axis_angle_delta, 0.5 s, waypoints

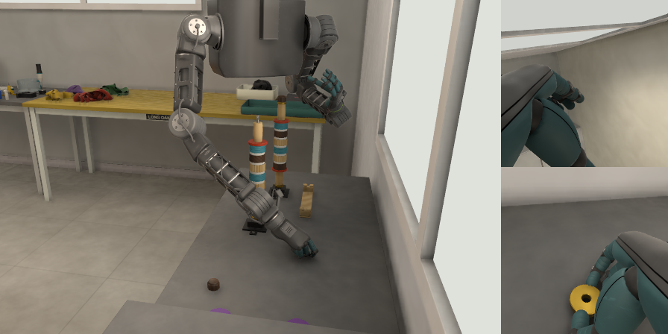R 509 -35 -2, -18 42 -89, 92 39 0, 18, tips 17 23 107, 17 69 108, 7 44 64, -10 42 58. L 204 150 492, -18 -76 63, -96 -2 -29, 96, tips 15 12 123, 21 -106 124, 4 -106 125, -13 -107 122. Base. Camera 1513 -599 695, -88 33 -34, 35 94 1

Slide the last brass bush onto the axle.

right position: -2.0 -1.3 8.9; rotation: -0.01 -0.02 1.00 10.4; gripper: 0.3; thumb: 0.0 0.2 -0.1; index: 0.1 -0.5 -0.2; middle: 0.0 0.0 0.1; ring: 0.0 -0.1 0.1
left position: 0.0 0.0 0.0
